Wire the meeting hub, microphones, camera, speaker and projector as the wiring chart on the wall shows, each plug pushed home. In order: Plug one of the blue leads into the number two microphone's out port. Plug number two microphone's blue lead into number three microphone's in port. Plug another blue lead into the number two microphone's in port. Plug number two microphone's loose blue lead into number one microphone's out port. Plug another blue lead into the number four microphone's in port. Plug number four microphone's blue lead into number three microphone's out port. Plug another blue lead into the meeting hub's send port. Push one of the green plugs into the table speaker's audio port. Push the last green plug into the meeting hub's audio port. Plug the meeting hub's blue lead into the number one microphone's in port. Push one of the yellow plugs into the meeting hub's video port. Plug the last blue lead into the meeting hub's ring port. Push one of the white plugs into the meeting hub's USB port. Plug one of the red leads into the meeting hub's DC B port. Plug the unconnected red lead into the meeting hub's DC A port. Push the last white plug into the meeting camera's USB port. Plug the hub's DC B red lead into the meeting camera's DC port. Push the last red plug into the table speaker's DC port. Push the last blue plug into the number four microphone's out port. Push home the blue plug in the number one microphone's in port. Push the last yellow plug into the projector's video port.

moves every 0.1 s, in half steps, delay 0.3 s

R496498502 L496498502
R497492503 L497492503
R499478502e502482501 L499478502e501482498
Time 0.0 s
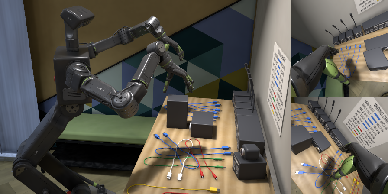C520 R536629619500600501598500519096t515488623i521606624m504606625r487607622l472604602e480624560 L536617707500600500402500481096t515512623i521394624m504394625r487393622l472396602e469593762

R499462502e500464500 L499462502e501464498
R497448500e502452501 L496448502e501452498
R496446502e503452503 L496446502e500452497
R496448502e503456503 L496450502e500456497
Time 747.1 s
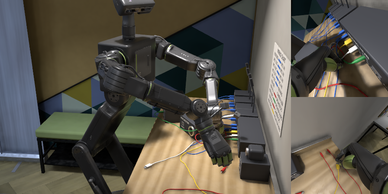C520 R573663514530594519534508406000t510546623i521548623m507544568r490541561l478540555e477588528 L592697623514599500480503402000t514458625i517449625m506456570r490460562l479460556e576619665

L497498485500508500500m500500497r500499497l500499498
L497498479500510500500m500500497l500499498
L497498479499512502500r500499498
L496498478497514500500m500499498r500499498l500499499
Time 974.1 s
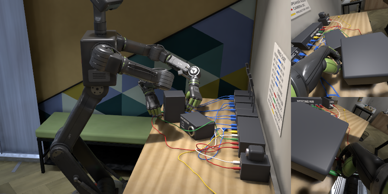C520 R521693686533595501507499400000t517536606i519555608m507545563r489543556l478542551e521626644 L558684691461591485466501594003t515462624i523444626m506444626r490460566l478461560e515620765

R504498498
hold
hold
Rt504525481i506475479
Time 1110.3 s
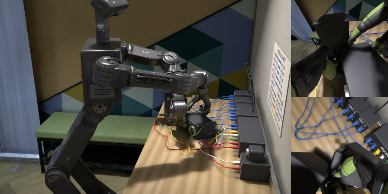C520 R566678670449585512585547523072t515505624i524590625m507593625r490541566l479539560e536612589 L549694658539588527550505413006t515465605i517434608m506455562r490457556l478458550e531612680

Ri499497500m497475497
hold
Ri499497500m497474496 L502498501500502497500
R490502494m497473496 L497498500500510497500
R492502493i499497500 L493498499500516500500
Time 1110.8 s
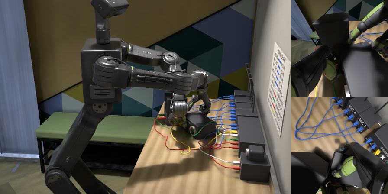C520 R566678670450586512585547523072t515505624i524590626m507593625r490541566l479539560e536612589 L549694658539588527550505413006t515465605i517434608m506455562r490457556l478458550e531612680

R495502493m498474496 L489498498502518501500
R495500493i500501500m498476495 L489498498500514500500
R495498493i501502500
Rm498482495 L496496502501502498500
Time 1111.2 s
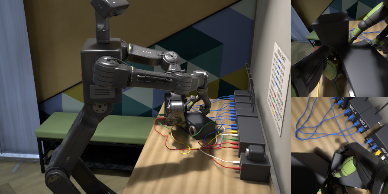C520 R567678671449585512585548524068t515505624i523587626m506588626r490541566l479539560e536612590 L548694657542588524543504410006t517466605i517434608m506455562r490457556l478458550e531612680

Rm498484496
Rm498485496
Rm498486497 Lt503473479
Rm499487497
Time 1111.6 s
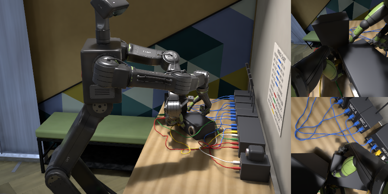C520 R567679671448585511584548523066t515505624i524589626m506583625r490541566l479539560e535613591 L547694657543588522538504408006t518466606i517434608m506455562r490457556l478458550e531611680

Rm499488497
R498496493m499489497
R507494498m499490498
R514488502m499492498 L498498499
R515476505m499496499 L497498497
R512468505m500501500 L495498496t503474480i508534475
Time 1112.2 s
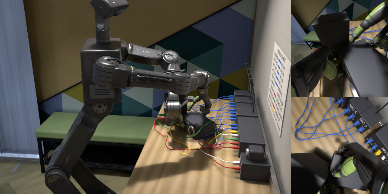C520 R567679671448585511584549523066t515505624i524589626m506582624r490541566l479539560e535612591 L547694657543588522538504408006t518465606i517434608m506455562r490457556l478458550e531611680

R510460504m501510502 Lt502477484i507532480r500500499
R506458500m502512502 L494498495t502477483i507532479
R503462500m501510501 Lt503474480i508534476
R500474500 Lt503473479i508535474
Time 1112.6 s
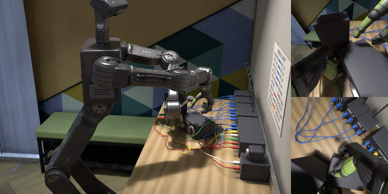C520 R570674672448585511584549522063t515505624i524589626m505577623r490541566l479539560e535610595 L547694657543587522538504408006t518465606i517434608m506455562r490457556l478458550e531611680

R498486499m500502500 Lr499500500
R497494497
Lt502473479
hold
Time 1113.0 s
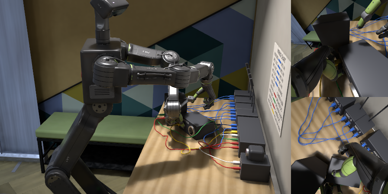C520 R571668672448585511584549522069t515505624i524589626m506589625r490541566l479539560e535607595 L547694657543587522539504408006t518465606i518434608m506455562r490457555l478458550e531611680

hold
hold
hold
R497498495
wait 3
L497498497t500483490i504523488
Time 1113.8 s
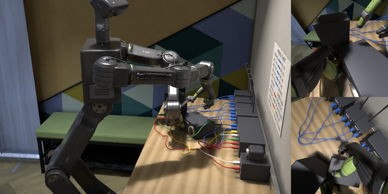C520 R571667672448585511584549522069t515505624i524589626m506589625r490541566l479539560e535606595 L547694657543587522539504408006t518465606i518434608m506455562r489457555l478458550e531611680

L498498499t500498499i500503499
Lt500502500i500498500
Lt500504500i499495500
Lt499508501i499494500m500501502r500501502l500501501
L497496497t499508501i499496499m500501506r500501504l501503503
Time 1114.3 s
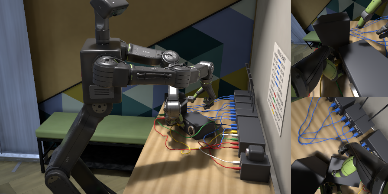C520 R571667672448585511584549522069t515505624i524589626m506589625r490541566l479539560e535607595 L547693657543587522539504408006t518466606i518434609m506455562r489457555l478458550e531611680

L490488496t499505500i500500499m500500507r500502507l501501504
L482478493i500502500m500500506r500500505l501501503
L476470488m500500506r500500502l501500506
L473468482r500500502
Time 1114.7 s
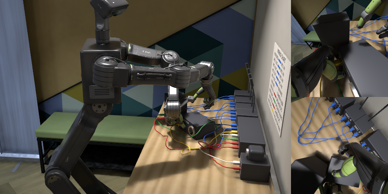C520 R571668672448585511584549522069t515505624i524589626m506589625r490541566l479539560e535607595 L547693656543588522538504408017t517474607i517428608m506456566r490458558l478460552e531611680

L473470479m500500503
L478474483r500500502e500502497
L485484490r500500502l500500501e499508502
hold
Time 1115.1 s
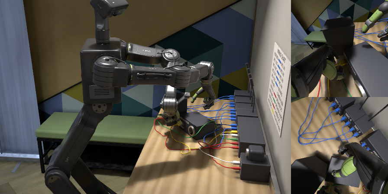C520 R571667672448585511584549522069t515505624i524589626m506589625r490541566l479539560e535607595 L541687653543587522538504408017t517475606i517430608m506456573r490459563l479461559e531608679

hold
Lr500501501
hold
L498498499
hold
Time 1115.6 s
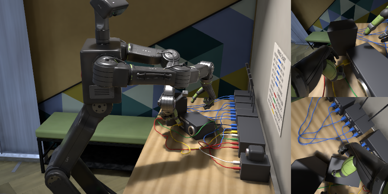C520 R571667672448585511584549522069t515505624i524589626m506589625r490541566l479539560e535607595 L540685652543587522538504408016t517475606i517430608m506456574r490459565l478461560e531609679

hold
Rt500498500i500503499
Rt500489500i499514497m500507499r499500504l500500501
Rt499475495i499528491m499522495r498509528l501500515
Rt499467487i498534485m499533488r496543547l497521541
Rt500471483i498527485m498532485r497581535l490561539
Rt500482486m499521487r499575512l489584507
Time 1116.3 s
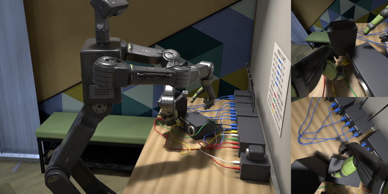C520 R571667672448585511584549522082t515498625i523597624m506593625r490540569l479539561e535607595 L540685652543588522538504408016t517475606i517430608m506456574r490460566l478461560e531609679

Rt501493492m499510493l491563486
Rt501498497r501519491l499527483
Ri500500499r500509495l502507493
R502496494500498497500t500503503i500498501r500501501l503501500 L491490498
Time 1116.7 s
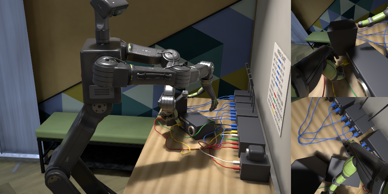C520 R571667672448585511584549522096t514465608i521629608m504629609r487618611l469609598e535607595 L540685652543587522538504408016t517475606i517430608m506456574r490460566l478461560e531609679

R512496486501498493500t500510507i500492505m500496502 L481478497
R524494473500496484500t500503503i500496504m500495504 L470458501500504503500e504468501
R535494456498494477500t500510506i500495503m500496502 L457436510502508507500e507428498
R540496442496490470500t501528513i499486506m500491504l500501499 L450422528503510508500
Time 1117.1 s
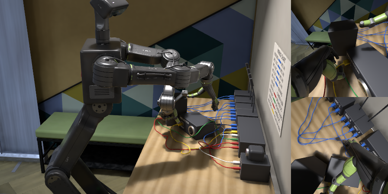C520 R572667671449585510585548523096t515465608i521629608m504631608r487628607l470622587e535606595 L539684652543588522538504408016t517475606i517430608m506456574r490460566l478461560e531609679

R536500434490486465500t500501501i500498501m500500501 L449416543505512510500e498388517
R507510443488484465500t500513505i500492504m500496502 L460420561504516511500e490390536
R462518464489480467500t499483491i500509496m500503500 L474422576501518508500
R430526487495480472500i500507497 L493434587493518505500
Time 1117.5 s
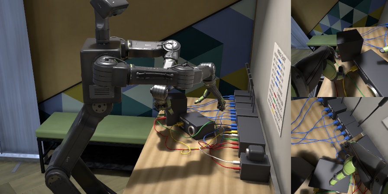C520 R581667661465593506591532527096t516484619i521617615m504622612r487626609l471620589e538604586 L530670655540589520532507406016t517475606i517430608m506456574r490460566l478461560e532597681

R421522503500484479500t500486493 L518448595487520502500e452452644
R432520508501488487500 L535464600483520498500
R454514508501492493500 L547476599480518496500
R473508503500496497500 L551478597481520494500
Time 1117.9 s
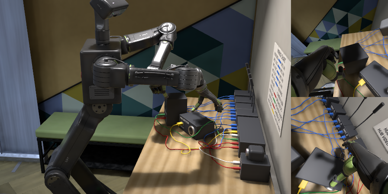C520 R573672654488599497592512538096t515472613i521624612m504625613r487626609l470621588e539602573 L527655672538592512518505402016t517475606i517430608m506456574r490460566l478461560e528577696

R487500499 L550474599481524494500
L541466596482530493500
L532458597485534493500
L524450598488540492500
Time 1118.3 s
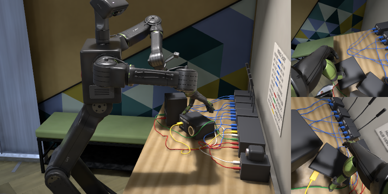C520 R565675656493600497590507542096t515469611i521625612m504625613r487626609l470621588e539603572 L537650692541591492503490401016t517475606i517430608m506456574r490460566l478461560e510571730

L518444595490544494500
L511440589492544493500
L503440579495542493500
L497450561497536495500
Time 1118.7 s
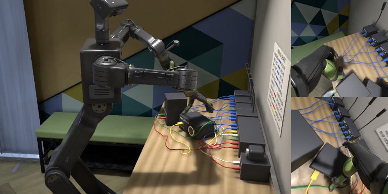C520 R565675656493600497590508542096t515469611i521625612m504625613r487626609l470621588e539603572 L544641712540587471476479405016t517475606i517430608m506456574r490460566l478461560e473580755

L496464541498526496500
L497478521500516497500
hold
L498496499
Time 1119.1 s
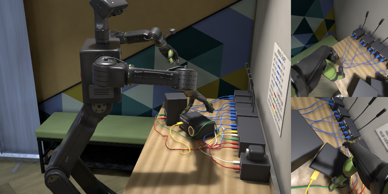C520 R565675656493600497590508542096t515469611i521625612m504625613r487626609l470621588e539603572 L545630728533584457450477417016t517475606i517430608m506456574r490460566l478461560e450598760

hold
hold
hold
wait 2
R500498497
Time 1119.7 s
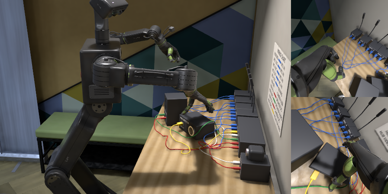C520 R565675656493600497590508542096t515469611i521625612m504625613r487626609l470621588e539603572 L545628729532584455446477419016t517475606i517430608m506456574r490460566l478461560e447601759

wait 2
R498498499
hold
R498500499501500498500t500504503i500494505m500495504r500495504l501495505
R497512497501500496500t500505503i500494504
R497524497501500496500i500494504m500495504r500495504
R498534499502500494500t500502502m500497503r500496502l501498502
R500538497504500493500t500501501
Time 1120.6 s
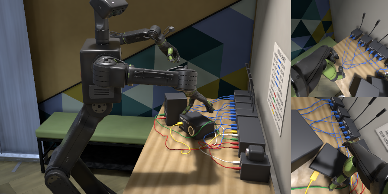C520 R565675656494600497590507542096t515470612i521622614m504623615r487624611l471619591e539603572 L545628729532584455446477419016t517475606i517430608m506456574r490460566l478461560e447601759

R498534499504500493500m500499501r500499501
R497528497t500502501
R498514499503500497500t500506502i500495502m500497500
Rt500510504i500493503m500494502r500492505l500493505
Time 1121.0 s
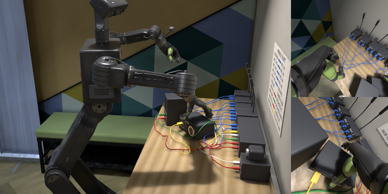C520 R565683656498600499590502543096t515474615i521618616m504619618r488619614l472616594e539608572 L545628729532584455446477419016t517475606i517430608m506456574r490460566l478461560e447601759

R500500497t501501501i500501500m500501500r500499500l499500500
R500500497500500500500r500501499l500502499 L498498499
hold
Rm500501499
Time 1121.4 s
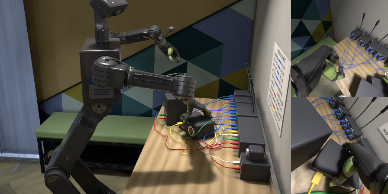C520 R565685656500600500590500543096t515477616i521613619m504615619r488616617l472612597e538611572 L545628729532584455446477419016t517475606i517430608m506456574r490460566l478461560e447601759

Ri500494503m500494503r500495503l500495504
Ri500494504r500495503
Rm500495503r500495503l499494504
Ri500496503m500496503r500496503l500492505
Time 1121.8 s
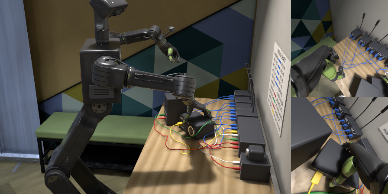C520 R565686656499600500590501543096t515476616i521618617m504618618r488618615l472614595e538610572 L545628729532584455446477419016t517475606i517430608m506456574r490460566l478461560e447601759

Ri500499500m500496503r500496503l500493504
Rm500495503r500496503l500499501
Rm500494502r500495502
Rm500494501r500494501
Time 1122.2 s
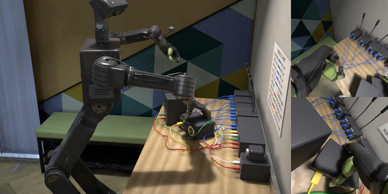C520 R566685656500600500590500543096t515476616i521613621m504612623r488612619l472605602e538610572 L545628729532584455446477419016t517475606i517430608m506456574r490460566l478461560e447601759

Ri500501500m500495501r500494501
Rm500494500r500494500
Rt500507503i500497501m500498500r500499500
hold
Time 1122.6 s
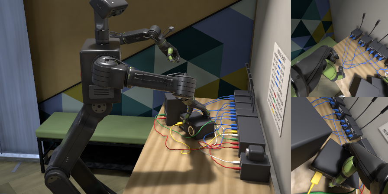C520 R566685656500600500590500543096t515476616i521612620m504605625r488605621l472606601e538610572 L545628729532584455446477419016t517475606i517430608m506456574r490460566l478461560e447601759

hold
Ri500499500m500497501r500498501l500498501
Rt500503501m500496501r500497501
hold
Rt501502501l499498502
Rt502502501
hold
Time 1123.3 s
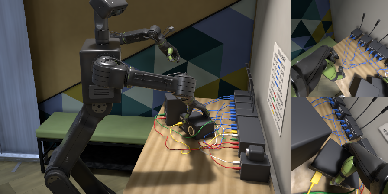C520 R566685656499600500590501543096t514480618i521610621m504604625r488604621l473605602e538610572 L545628729532584455446477419016t517475606i517430608m506456574r490460566l478461560e447601759

Rl499500500
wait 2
R504500495500508500500t503502501
R511498494500512500500
R515496492500516500500t503502501m499498500
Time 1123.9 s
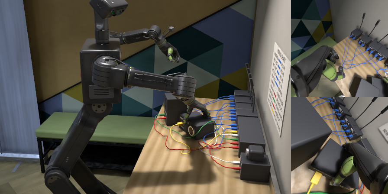C520 R566685656499600500590500543096t514480618i521610621m504604625r488604622l472605602e538610572 L545628729532584455446477419016t517475606i517430608m506456574r490460566l478461560e447601759

R519496493500518500500
R524496497500520500500t501502501l500499500
R527494497500524500500t499502501l500499501
R530496496498528499500
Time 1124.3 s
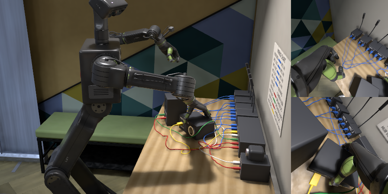C520 R567685655499600500593501537096t516479618i521610621m504603625r488604622l472606601e538611572 L545628729532584455446477419016t517475606i517430608m506456574r490460566l478461560e447601759

R531496498498530499500r499498501l500499500
R530496499500532500500l500497502
R524498500500530500500t499503501
R518496497500522500500t500504502i500499501l499498501
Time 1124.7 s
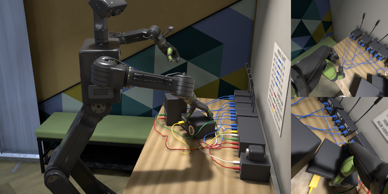C520 R569685655499600500597501523096t516478617i521610621m504603625r488605621l473607601e538611575 L544628729532584455446477419016t517475606i517430608m506456574r490460566l478461560e447601759

Rt504505502l498495503
Rt505506502i500498501m500497500l498494504
Rr498497501
hold
